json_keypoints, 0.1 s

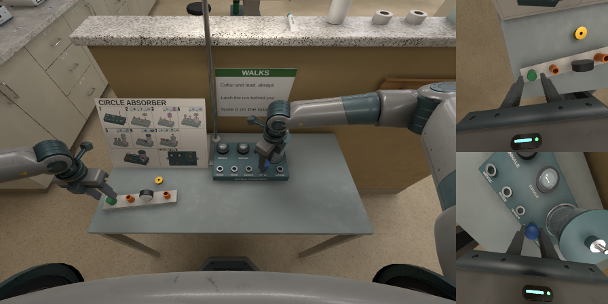R 527 -145 97, 0 0 -100, 73 -68 0, 35. L 398 449 79, 0 0 -100, 0 -100 0, 46. Base. Head 0 55. Camera 127 2 750, 57 0 -82, 0 -100 0
{"right": {"points": [526.8, -144.9, 217.4, 506.6, -126.1, 97.5, 546.5, -163.3, 97.4]}, "left": {"points": [397.7, 449.0, 199.0, 397.8, 415.8, 79.0, 397.8, 482.1, 79.0]}, "base": [0.0, 0.0, 0.000], "head": [0.002, 0.959]}

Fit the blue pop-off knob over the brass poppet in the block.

{"right": {"points": [527.8, -144.0, 211.7, 509.6, -127.0, 91.7, 545.6, -160.6, 91.6]}, "left": {"points": [397.9, 449.3, 198.7, 398.0, 416.1, 78.8, 398.0, 482.4, 78.7]}, "base": [0.0, 0.1, 0.000]}
